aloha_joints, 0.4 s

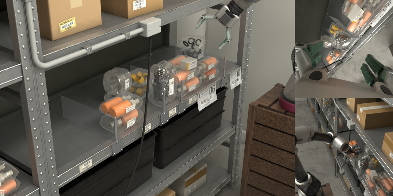R joints 63 -19 141 6 19 92, 385 -455 1096, 31 -54 -78, -24 75 -61, 112. Camera 1871 468 1692, -69 -57 -45, -64 77 -1
[1.096, -0.324, 2.466, 0.100, 0.331, 1.610, 1.00]

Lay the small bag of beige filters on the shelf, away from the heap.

[0.978, -0.222, 2.495, -0.482, 0.255, 1.949, 1.00]
